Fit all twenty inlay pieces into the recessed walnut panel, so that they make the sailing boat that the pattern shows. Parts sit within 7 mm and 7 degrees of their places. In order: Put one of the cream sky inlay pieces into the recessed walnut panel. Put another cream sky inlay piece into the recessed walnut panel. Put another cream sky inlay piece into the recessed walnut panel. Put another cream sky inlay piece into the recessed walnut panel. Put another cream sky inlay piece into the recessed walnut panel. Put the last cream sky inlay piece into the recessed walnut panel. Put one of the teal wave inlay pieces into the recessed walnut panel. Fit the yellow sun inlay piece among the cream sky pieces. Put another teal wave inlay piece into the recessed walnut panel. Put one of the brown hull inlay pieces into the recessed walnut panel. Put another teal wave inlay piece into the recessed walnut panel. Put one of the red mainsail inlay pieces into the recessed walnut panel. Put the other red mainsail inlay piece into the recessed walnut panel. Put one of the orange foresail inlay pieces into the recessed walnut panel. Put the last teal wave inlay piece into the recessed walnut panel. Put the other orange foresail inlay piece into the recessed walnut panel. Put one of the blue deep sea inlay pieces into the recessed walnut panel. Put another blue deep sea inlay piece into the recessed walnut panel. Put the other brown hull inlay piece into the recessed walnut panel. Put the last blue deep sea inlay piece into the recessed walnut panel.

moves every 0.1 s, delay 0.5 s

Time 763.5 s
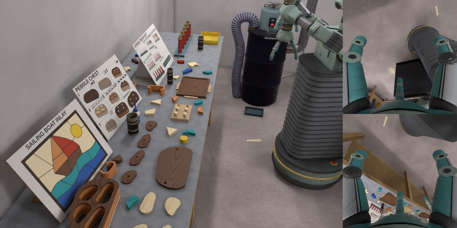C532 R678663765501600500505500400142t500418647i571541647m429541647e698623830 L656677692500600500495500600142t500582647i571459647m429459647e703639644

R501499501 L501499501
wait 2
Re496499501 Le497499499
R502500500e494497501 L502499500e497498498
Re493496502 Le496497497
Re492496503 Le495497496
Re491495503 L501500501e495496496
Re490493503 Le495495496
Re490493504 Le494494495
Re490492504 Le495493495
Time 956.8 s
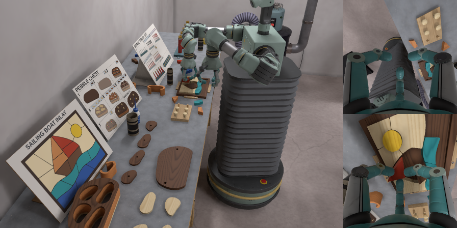C532 R524725706500600502552502415023t500478632i516509633m483509633e533670774 L546681611501600500401501512037t500527633i523486633m477487632e596642566

R500506501
R500504502
hold
R501501502
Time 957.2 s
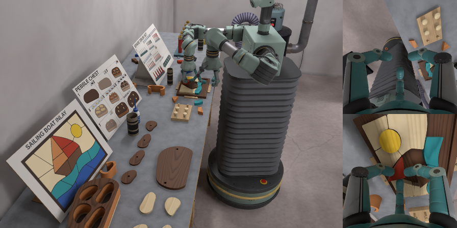C532 R524728705500600503552503414023t500478632i516509633m483509633e533673773 L546681611501600500401501512037t500527633i523486633m477487632e596642566

hold
hold
Rt500501499i499499499m500499499
Ri500499500m500499500
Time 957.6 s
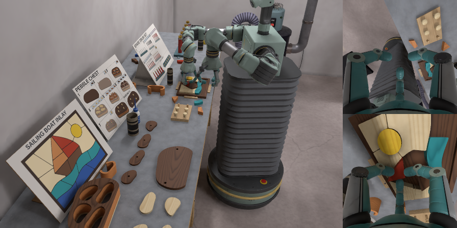C532 R524730706500600503551503414023t500478632i516509633m483509633e533674774 L546681611501600500401501512037t500527633i523486633m477487632e596642566

Rt500499500i501500500m499500500
R501499501t500498500i502501500m498501500
Rt500496500i503502500m497502500
Ri505503500m496503500
Rt500499500i504503500
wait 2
R501496501
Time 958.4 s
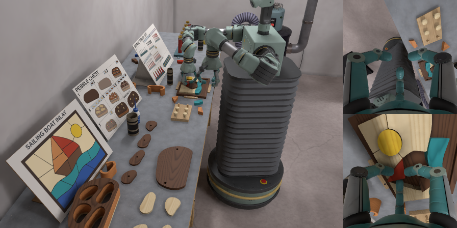C532 R524731706500600503552503414027t500476632i518510633m481510632e533674774 L546681611501600500401501512037t500527633i523486633m477487632e596642566

R501494501
R501491501
R501491501
R501493501
hold
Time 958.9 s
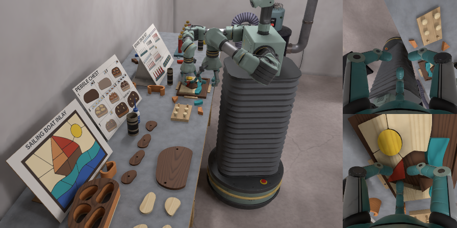C532 R524731706500600503552503414033t500475632i522512633m479512632e533674774 L546681611501600500401501512037t500527633i523486633m477487632e596642566

hold
R501498501
hold
hold
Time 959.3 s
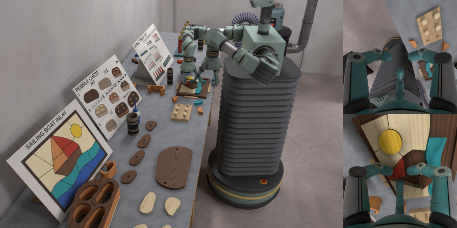C532 R524728706500600503552503414034t500475632i522512633m478512632e533672774 L546681611501600500401501512037t500527633i523486633m477487632e596642566

hold
R501499502
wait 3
R501493506500497500500
R500487512500493500500
R499485527500483500500
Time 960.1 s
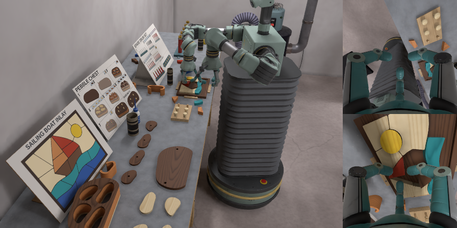C532 R524728706500600503552503414034t500475632i522512633m478512632e533672774 L546681611501600500401501512037t500527633i523486633m477487632e596642566

R498487541500473499500
R498492554500464499500
R498496561500460499500
R497498563500458499500
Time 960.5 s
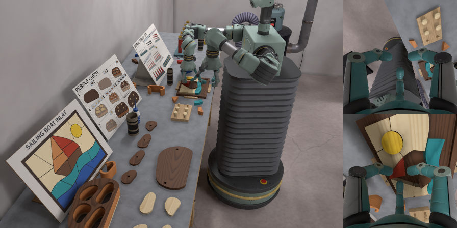C532 R523726707500600503555503416034t500475632i522512633m478512632e534670775 L546681611501600500401501512037t500527633i523486633m477487632e596642566

R497498564500457499500
R497498563500457499500
R497499564500457499500
R497499564500457499500
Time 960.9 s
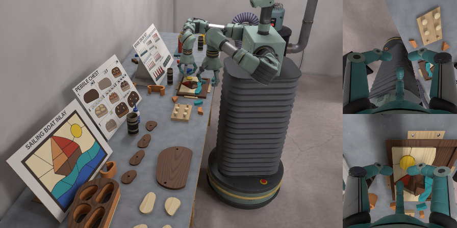C532 R522723724499600502583502444034t500475632i522512633m478512632e539665792 L546681611501600500401501512037t500527633i523486633m477487632e596642566

R497499564500457499500
R497499563499457499500
R497499563499457499500
R497499562500457500500
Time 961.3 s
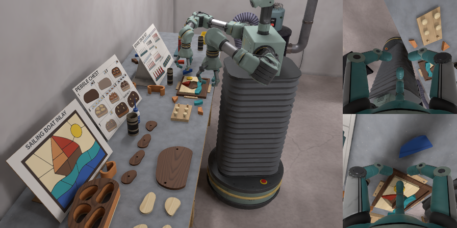C532 R521723750499600501600501500034t500475632i522512633m478512632e549660811 L546681611501600500401501512037t500527633i523486633m477487632e596642566

R497499559500459500500
R498503551500465500500
R498506540500472500500
R499508528501480500500
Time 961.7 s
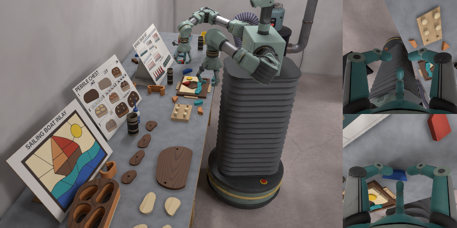C532 R519723770500600500589500545034t500475632i522512633m478512632e563658825 L546681611501600500401500512037t500527633i523486633m477487632e596642566

R500506517501487501500
R501503509
hold
hold
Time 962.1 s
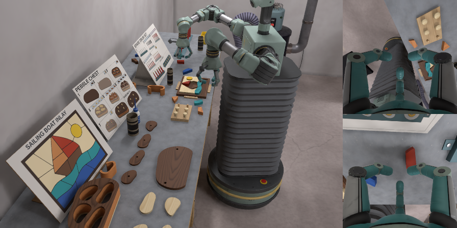C532 R518724789500600499561500579034t500475632i522512633m478512632e573658833 L546681611501600500401501512037t500527633i523486633m477487632e596642566

R501499499500500500500
hold
hold
R500501500
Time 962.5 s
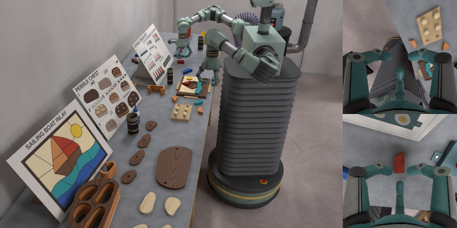C532 R518726794500600500551500586034t500475632i522512633m478512632e575659834 L546681611501600500401501512037t500527633i523486633m477487632e596642566

R500504499
R500507499
R501510499
R501511500
R501511500500499500500
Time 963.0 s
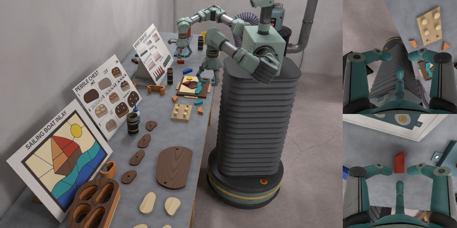C532 R518726793500600500551500586034t500475632i522512633m478512632e575659834 L546681611501600500401501512037t500527633i523486633m477487632e596642566

R501508500
R501505500
R501502500
hold
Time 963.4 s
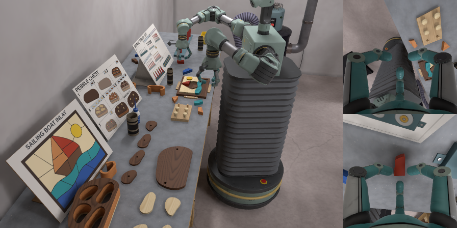C532 R518730793500600500551500586034t500475632i522512633m478512632e574660834 L546681611501600500401501512037t500527633i523486633m477487632e596642566

hold
hold
hold
hold
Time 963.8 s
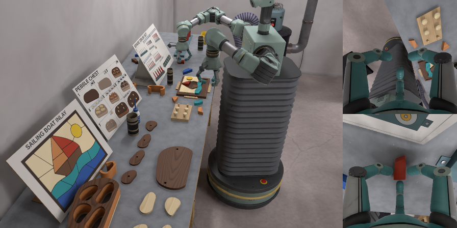C532 R518733793500600500550500586034t500475632i522512633m478512632e574662834 L546681611501600500401501512037t500527633i523486633m477487632e596642566

hold
R501499499
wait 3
Rt500505500i496498499m503498500
Rt500506500m504498500
Ri495497500m504498500
Rt500501500i498499500m504498500
Rt500500499i498498498m502499498
Ri497498497m502498498
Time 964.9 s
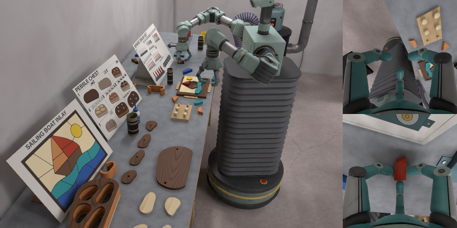C532 R518733793500600500550500586032t500476632i521512633m479512632e574662834 L546681611501600500401501512037t500527633i523486633m477487632e596642566

R501498500t500501499i498498498m501499499
R501490500
R501481498500502500500
R503467488500507500500t500502499
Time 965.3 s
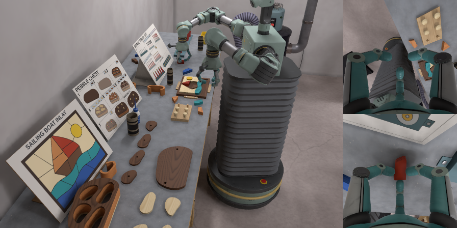C532 R518733793500600500550500586026t500479633i519511633m482511633e574662834 L546681611501600500401501512037t500527633i523486633m477487632e596642566

R505460475500515500500
R507466457500525500500
R509480443500533500500
R511493435500538500500
